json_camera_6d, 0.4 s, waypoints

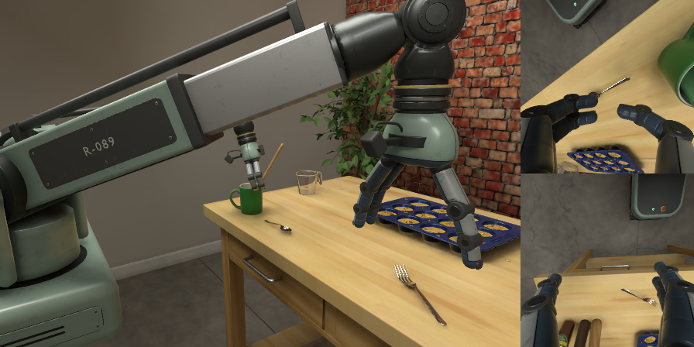R 186 72 448, 2 97 23, -53 -18 83, 126, tips 0 -75 146, 12 74 147, -12 74 147. L 1 49 1125, 26 96 2, 10 -5 99, 24, tips 0 21 130, 12 -20 131, -12 -20 131. Camera 421, -2 -97 -23
{"right": {"position": [0.186, 0.072, 0.448], "rotation": [-0.850, 0.140, -0.508, -0.526, -0.183, 0.830], "gripper": 0.126, "thumb": [0.000, -0.075, 0.146], "index": [0.012, 0.074, 0.147], "middle": [-0.012, 0.074, 0.147]}, "left": {"position": [0.001, 0.049, 1.125], "rotation": [-0.960, 0.260, 0.107, 0.099, -0.045, 0.994], "gripper": 0.024, "thumb": [0.000, 0.021, 0.130], "index": [0.012, -0.020, 0.131], "middle": [-0.012, -0.020, 0.131]}}

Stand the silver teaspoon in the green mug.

{"right": {"position": [0.186, 0.072, 0.448], "rotation": [-0.850, 0.140, -0.508, -0.526, -0.183, 0.830], "gripper": 0.126, "thumb": [0.000, -0.075, 0.146], "index": [0.012, 0.074, 0.147], "middle": [-0.012, 0.074, 0.147]}, "left": {"position": [0.033, 0.109, 1.136], "rotation": [-0.814, 0.030, 0.580, 0.568, -0.170, 0.806], "gripper": 0.024, "thumb": [0.000, 0.021, 0.130], "index": [0.012, -0.020, 0.131], "middle": [-0.012, -0.020, 0.131]}}
